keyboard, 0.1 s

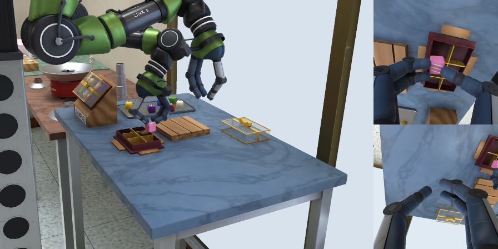R 54 289 1048, 0 100 0, -75 0 66, 12, tips 0 -15 145, 12 14 147, -12 14 147. L -94 424 1187, -1 100 0, -81 -1 -58, 14, tips 0 16 129, 12 -15 131, -12 -15 131. Base. Camera 490, 1 34 94, 100 -2 0

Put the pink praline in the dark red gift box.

R> x1 L> a1 f1 s2 e1 x14
